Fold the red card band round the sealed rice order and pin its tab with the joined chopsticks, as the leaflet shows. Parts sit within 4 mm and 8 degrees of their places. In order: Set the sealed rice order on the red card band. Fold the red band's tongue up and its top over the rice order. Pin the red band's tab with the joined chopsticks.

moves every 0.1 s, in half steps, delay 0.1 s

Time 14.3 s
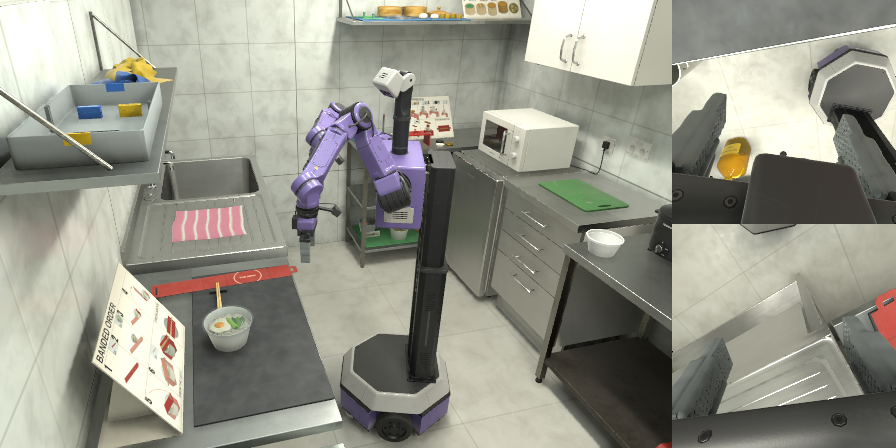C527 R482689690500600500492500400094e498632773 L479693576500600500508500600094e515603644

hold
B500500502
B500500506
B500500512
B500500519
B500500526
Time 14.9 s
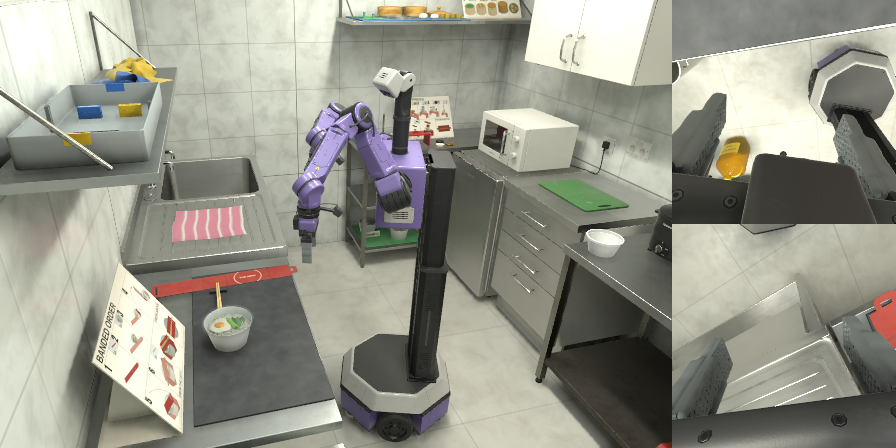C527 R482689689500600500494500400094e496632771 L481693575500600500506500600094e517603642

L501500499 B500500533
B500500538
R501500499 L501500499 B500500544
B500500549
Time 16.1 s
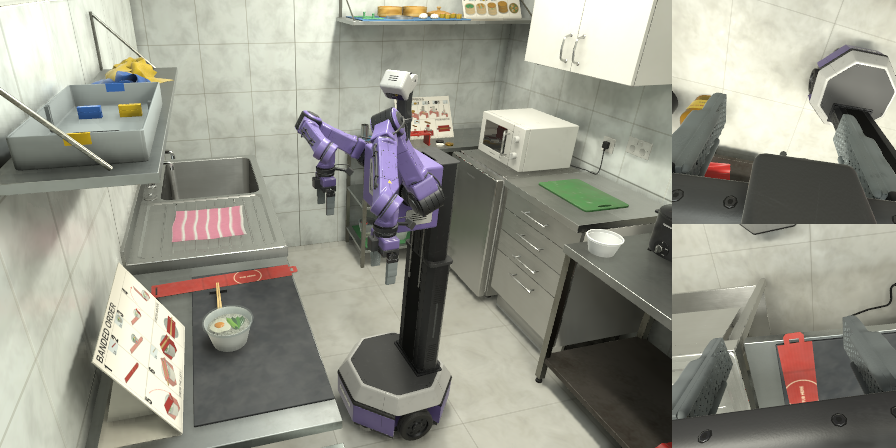C527 R491689651500600500537500407094e469632732 L539693547500600500463500593094e542603624

B500500586
B500500588
B500500590
B500500591
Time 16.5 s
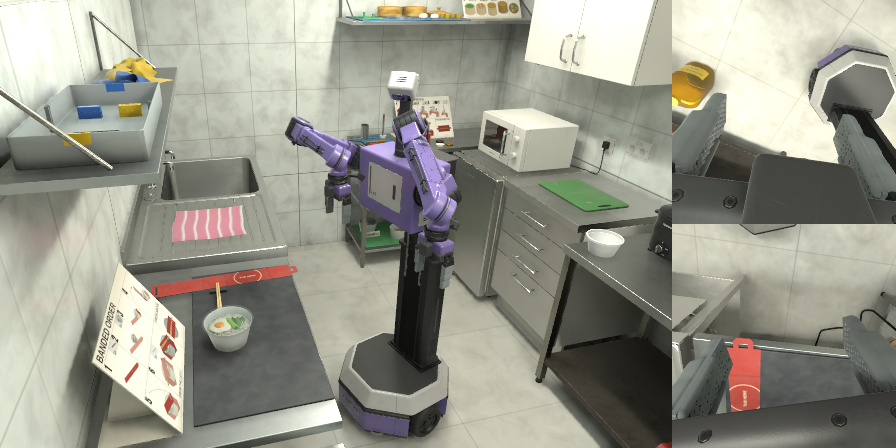C527 R503689632500600500558500418094e462632706 L574693543500600500442500582094e559603618

B500500592
B500500593
B500500593
B500500592
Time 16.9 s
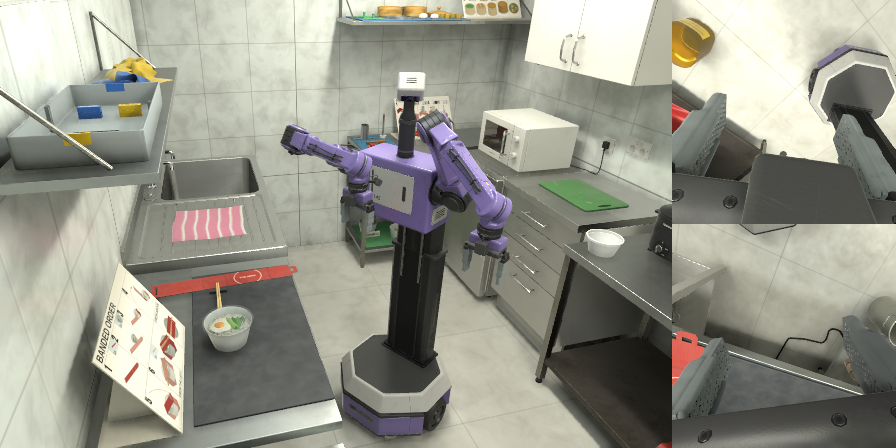C527 R520689617500600500577500436094e462632677 L612693549500600500423500564094e577603617

B500500590
R500498500 B500500589
B500500587
B500500584
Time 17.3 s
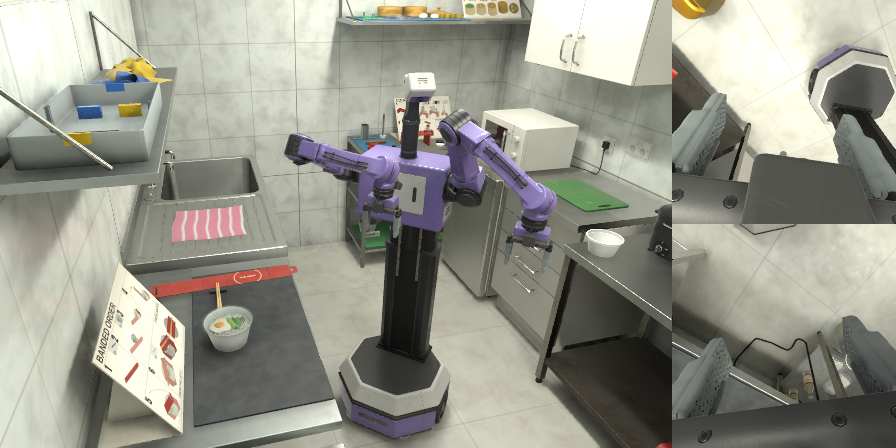C527 R543689605500600500592500460094e471632644 L650693566500600500408500540094e600603623

B500500581
B500500578
B500500574
B500500570
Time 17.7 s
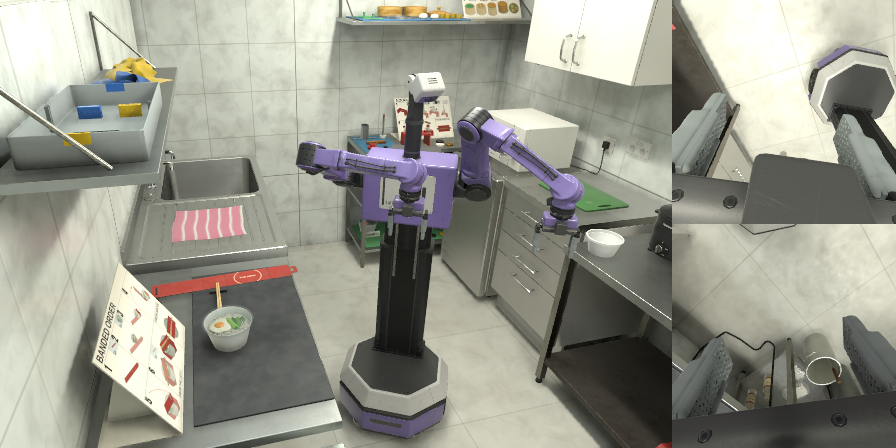C527 R563689601500600500598500482094e484632623 L676693587500600500402500518094e614603631

L499498499 B500500565
B500500561
B500500555
B500500550
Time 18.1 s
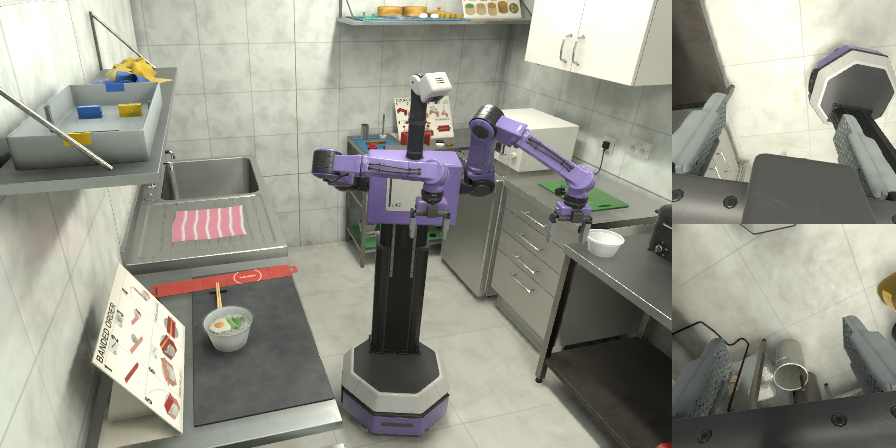C527 R577689601500600500600500498094e494632612 L691693605500600500400500502094e622603637

R497500500 B500500544
B500500538
L499500499 B500500532
B500500526
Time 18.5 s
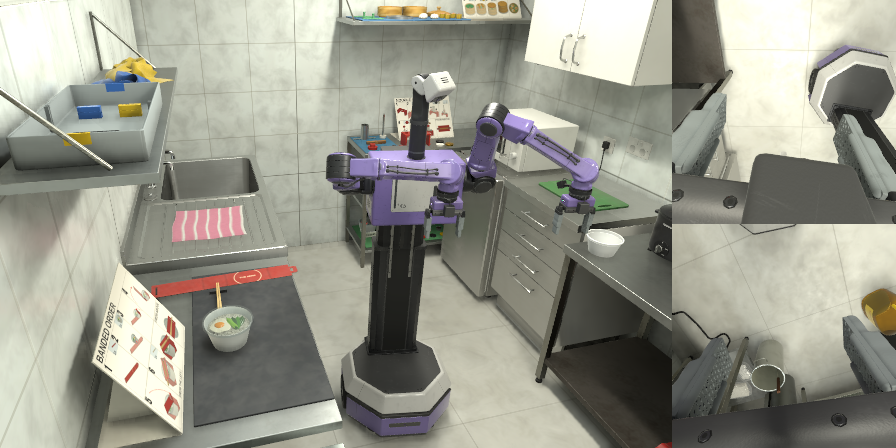C527 R590689602500600500599500512094e506632601 L702693622500600500401500488094e629603645

B500500520
L499500499 B500500513
R497500500 L497500497 B500500506
B502500499
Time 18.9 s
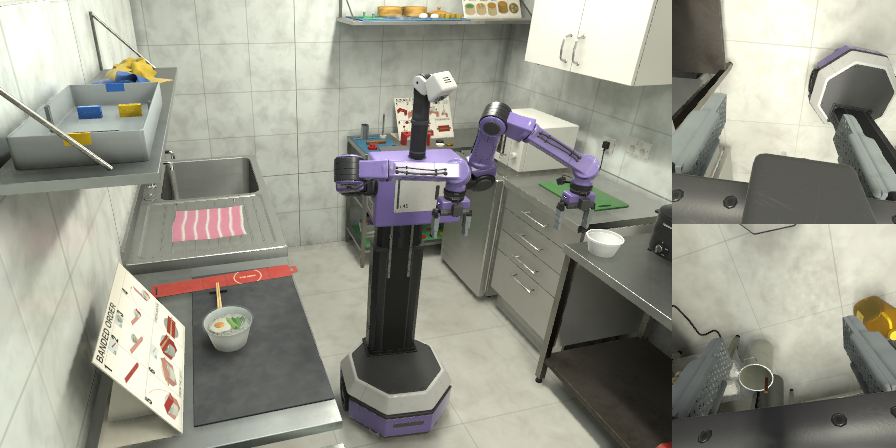C527 R594689603500600500599500517094e510632598 L705693629500600500401500483094e631603647

B506500491
B511500482
L500500497 B517500472
L500500494 B523499463
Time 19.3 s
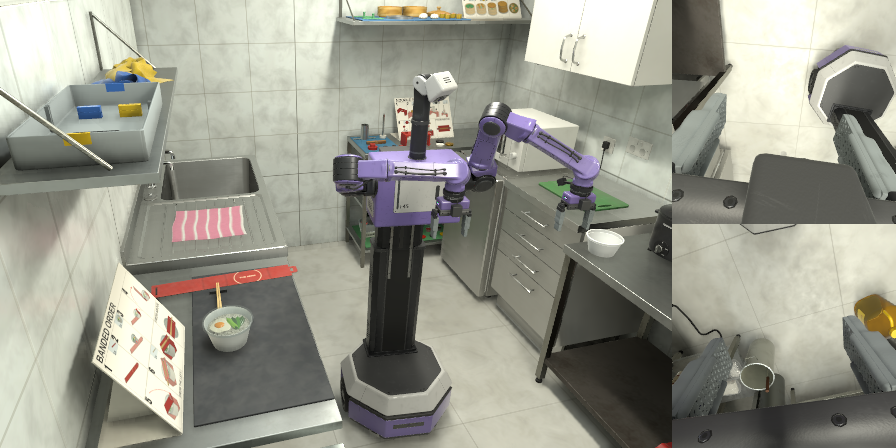C527 R592689601500600500599500515094e508632597 L704693624500600500401500485094e630603644

B528499455
L497500495 B533498448
R497500497 B537498442
L497500497 B541498435
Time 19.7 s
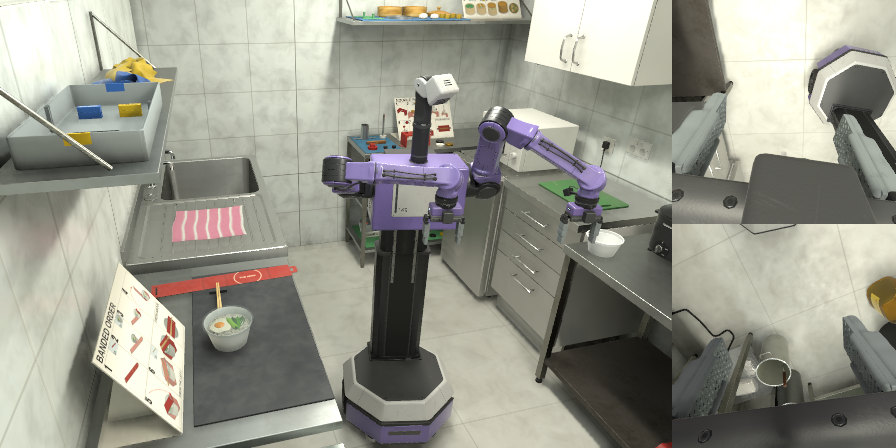C527 R583689588500600500600500503094e499632595 L697693598500600500400500497094e625603627

B545497431
B549497424
R496502499 B552496419
B554496416
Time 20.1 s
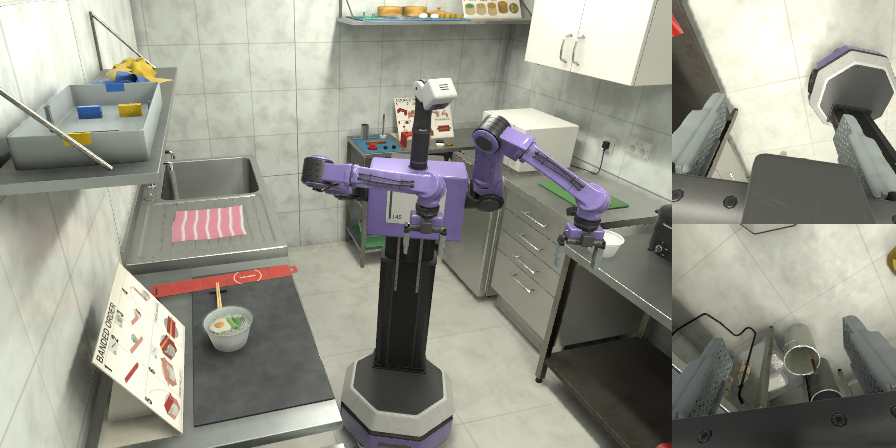C527 R562689568500600500598500481094e479632593 L674693552500600500402500519094e609603592

L496498499 B555495413
B556495413
B557495412
B557495414
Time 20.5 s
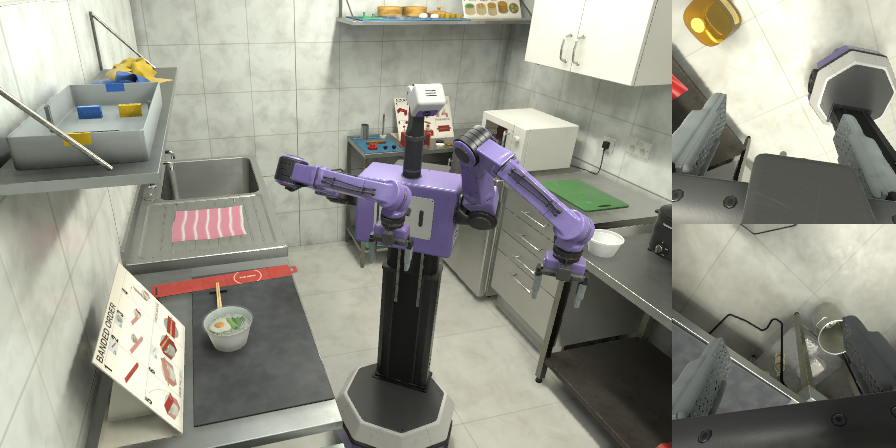C527 R533689552500600500590500457094e459632597 L638693508500600500410500543094e585603563

B556495413
B554495415
B553496418
B551496423
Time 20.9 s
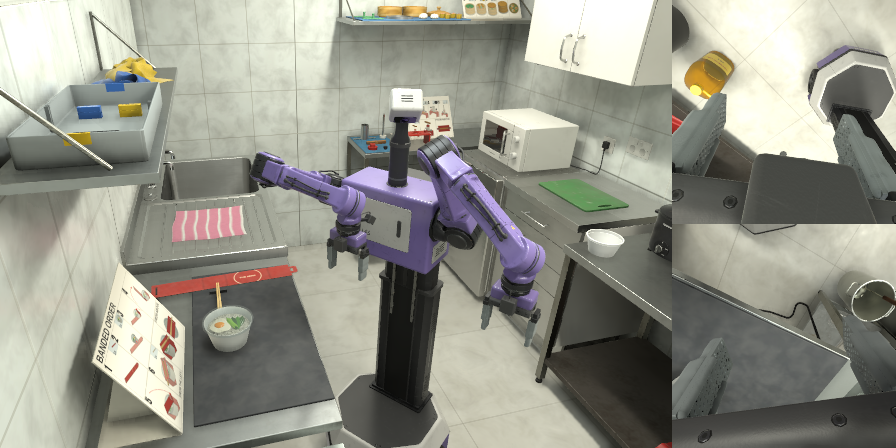C527 R501689543500600500577500437094e441632604 L592693475500600500423500564094e555603542

B548496426
B544496430
B540497438
L503498503 B536497446
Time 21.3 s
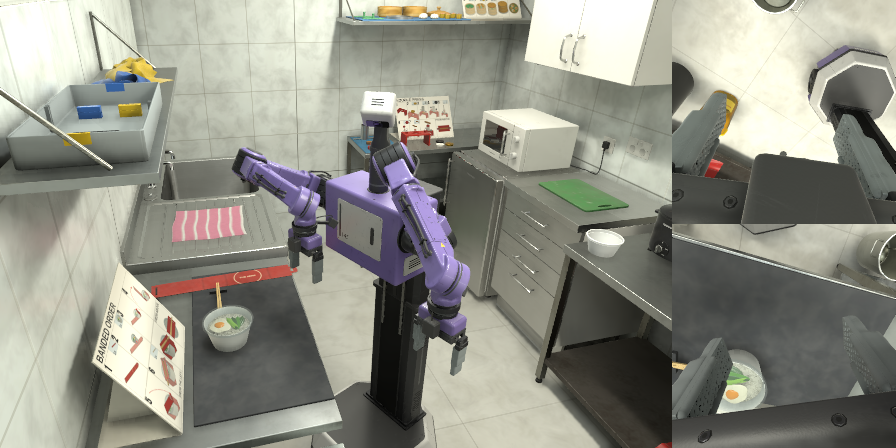C527 R473689542500600500562500422094e427632614 L548693456500600500438500578094e527603530

B532498453
R504498501 B527498460
R503498500 L504500501 B521499468
B515499476
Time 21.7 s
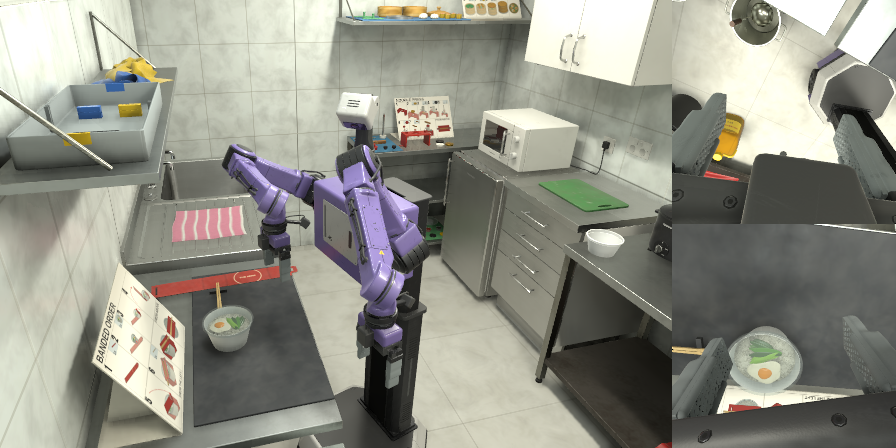C527 R457689544500600500553500415094e421632620 L522693450500600500447500585094e512603526

L506498503 B510499484
R506498500 L509498502
hold
hold
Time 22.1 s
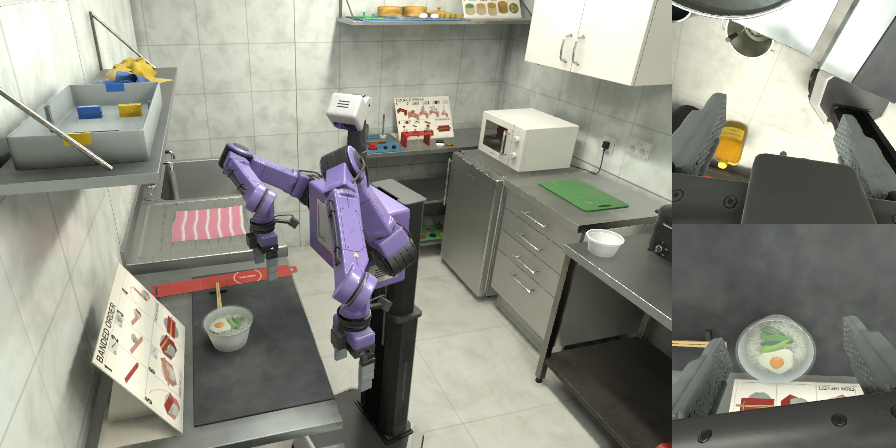C527 R451689545500600500549500413094e419632622 L511693448500600500452500587094e505603524

hold
hold
hold
hold
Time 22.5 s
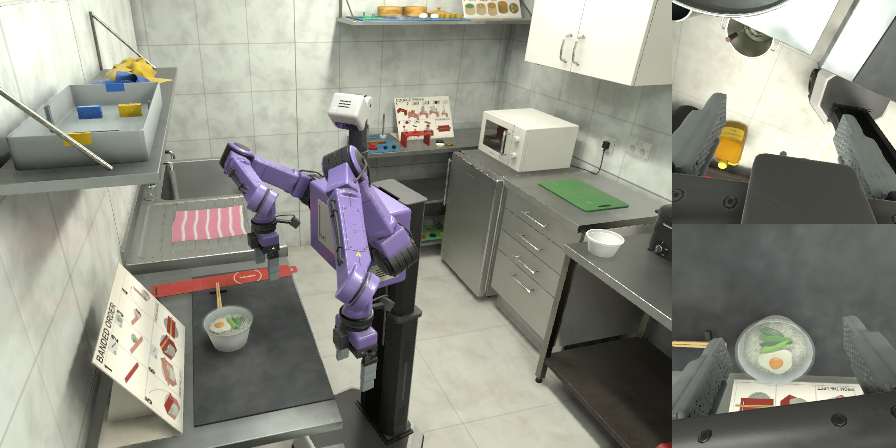C527 R451689545500600500548500413094e419632622 L512693448500600500452500587094e505603524

hold
hold
hold
hold
